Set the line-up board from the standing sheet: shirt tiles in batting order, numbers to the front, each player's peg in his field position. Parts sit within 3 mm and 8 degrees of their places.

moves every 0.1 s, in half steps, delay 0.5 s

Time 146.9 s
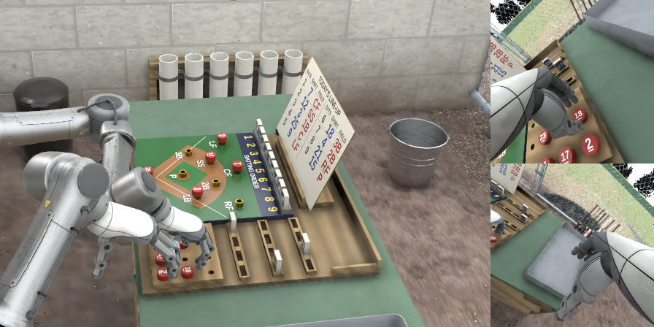C535 R463716471500600500598500518104t509490633i525612635m507613635r489613631e412705394 L481784548500600500402500482036t514475634i526424636m507423636r489456571e426741628

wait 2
L498498502
hold
L498500502
L496512503e498500502
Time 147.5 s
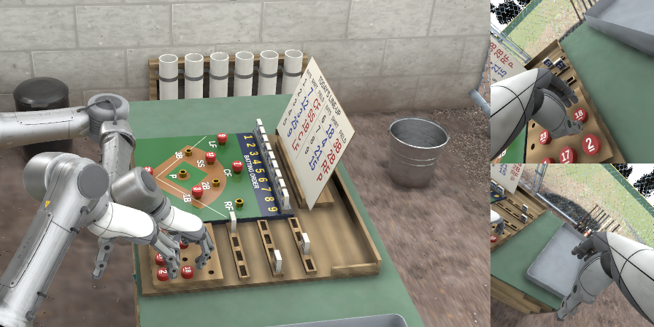C535 R463716471500600500598500518104t509490633i525612635m507613635r489613631e413705394 L481784549500600500402500482036t514475634i526424636m507423636r489456571e426741629

L496522501e498510500
L496522501500502500500e498514500
L498518500t500498500i500503500m500502500
L498510502t501494500i500506500m500506500
L498504502i500506500
L496500503t501495500i500506500m500506500
Lt500500499i500502500m500506500
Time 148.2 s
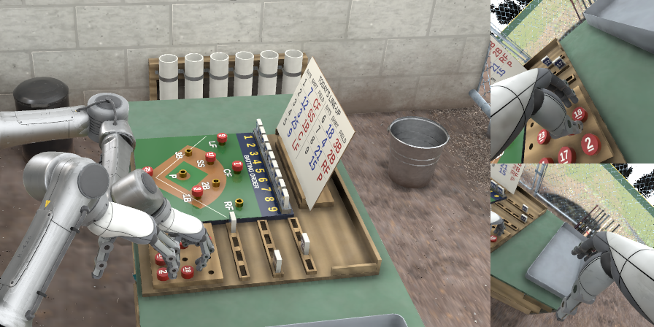C535 R463716471500600500598500518104t509490633i525612635m507613635r489613631e412704394 L481788549500600500402500482036t514475634i526424636m507423636r489456571e425742629

Lt500499499i500502499m500501499
Lt501490498i499505498m500503498r500500499
L498496500t502483496i499508498m500506497r500500497
L498482500t502483496i499508498
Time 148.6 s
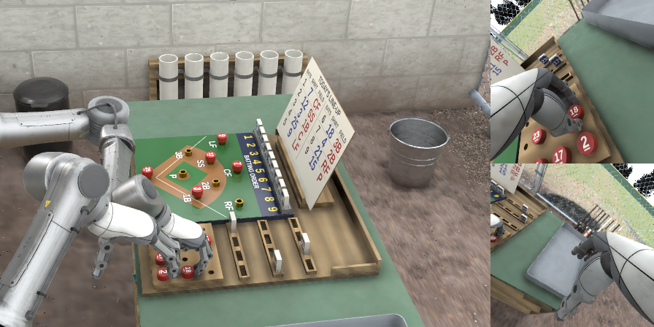C535 R463716471500600500598500518104t509490633i525612635m507613635r489613631e412704394 L481790549500600500402500483026t515471635i526429636m507429636r489456571e425743629

L498462502t501484496i499509498m499507498r500500497
L498440512t501485496m499507497r500500497
L496430527t501485496r500500497
L495444561t501484495r500500497
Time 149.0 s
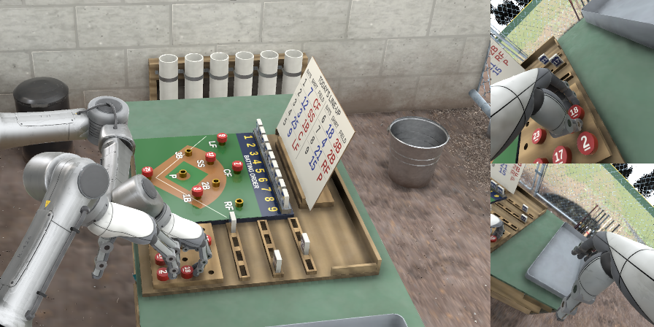C535 R463716471500600500598500518104t509490633i525612635m507613635r489613631e412704394 L481790549500600500402500482024t515470634i526430635m507430635r489456570e425743629

L494468594500500502500t501484495i498510497r500499497e460476569
L492486610499500504500t501483495m500507498r500499497e446486581
L493494614499500504500t501481494i498511496m500508497r500499497e441488580
L493500612t502479494i498512496m500509497r500499498
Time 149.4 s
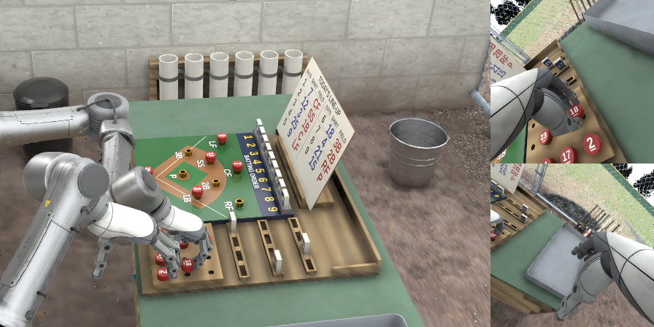C535 R463716471500600500598500518104t509490633i525612635m507613635r489613631e412704394 L481781550500600500402500482022t515469634i526431636m506431635r489456566e425737631

L493500612501498504500t502479493r500499499
L493498612t502479494r500499499
L493498614501500504500t501479494
L493500614499500504500t501479493e429486555
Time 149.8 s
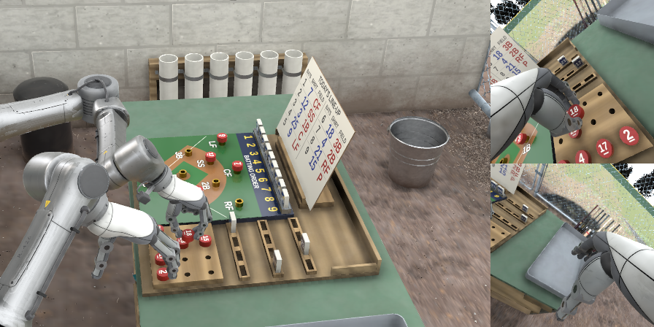C535 R463716471500600500598500518104t509490633i525612635m507613635r489613631e412704393 L480775569498600499402498483022t515469634i526431636m506431635r489455562e413733647

L495498612t501479493e432482547
L493500612500500502500t501479493
L493498612501500504500t501479493
L495498612t501479493
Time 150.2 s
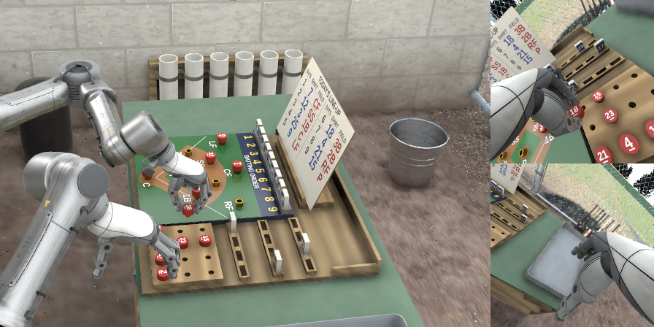C535 R463716471500600500598500518104t509490633i525612635m507613635r489613631e412704393 L479775593496600499402496482022t515469634i526431635m507431635r489454560e399732661

L494498610500500502500t501479493
L492500610500500502500t501480493
L493498612500500502500t501480493
L492500608501498504500t501479493e467484511
